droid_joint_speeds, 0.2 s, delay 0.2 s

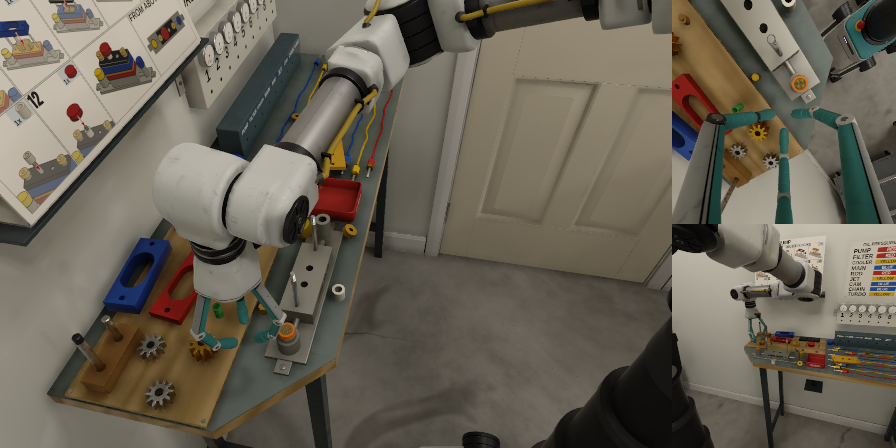R joints 68 24 -90 103 64 -88 -34, 534 -18 69, 5 -5 -100, -40 91 -6, 28, tips 0 -22 199, 17 10 199, -17 10 199. Torso joints 503. Base. Camera 314 303 663, 17 -67 -72, -98 -21 -3

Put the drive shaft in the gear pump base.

[0.09, -0.59, -0.18, -0.96, -0.18, 0.15, -0.47, 0.81, 0.000, -0.003, 0.005, 0.000, 0.000, 0.000, 0.000, 0.000, 0.000, 0.000, 0.000, 0.000, 0.00]
